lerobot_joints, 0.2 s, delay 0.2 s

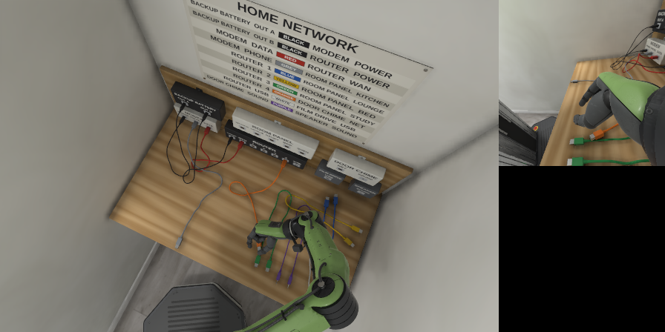R joints -49 116 91 63 102, 355 -324 931, -51 43 -74, 64 77 1, 11, tips 15 28 124, 16 66 126, 7 44 75, -10 40 66. Torso joints 656. Base. Camera 271 -303 2063, 31 -2 -95, -9 -100 -1
{"j1.pos": -49.5, "j2.pos": 116.4, "j3.pos": 91.1, "j4.pos": 63.3, "j5.pos": 101.9, "grip.pos": 12, "thumb_x.pos": 14.9, "thumb_y.pos": 28.2, "thumb_z.pos": 124.2, "index_x.pos": 15.5, "index_y.pos": 65.5, "index_z.pos": 125.7, "middle_x.pos": 6.5, "middle_y.pos": 43.8, "middle_z.pos": 74.6, "ring_x.pos": -9.8, "ring_y.pos": 40.0, "ring_z.pos": 66.2, "t1.pos": 655.9, "forward.pos": 0.0, "left.pos": 0.0, "turn_left.pos": 0.0}

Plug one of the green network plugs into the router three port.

{"j1.pos": -48.9, "j2.pos": 116.4, "j3.pos": 90.9, "j4.pos": 64.1, "j5.pos": 102.5, "grip.pos": 12, "thumb_x.pos": 15.6, "thumb_y.pos": 28.4, "thumb_z.pos": 124.2, "index_x.pos": 15.4, "index_y.pos": 65.5, "index_z.pos": 125.7, "middle_x.pos": 6.5, "middle_y.pos": 43.8, "middle_z.pos": 74.7, "ring_x.pos": -9.9, "ring_y.pos": 40.8, "ring_z.pos": 65.6, "t1.pos": 608.1, "forward.pos": 0.0, "left.pos": 0.0, "turn_left.pos": 0.0}
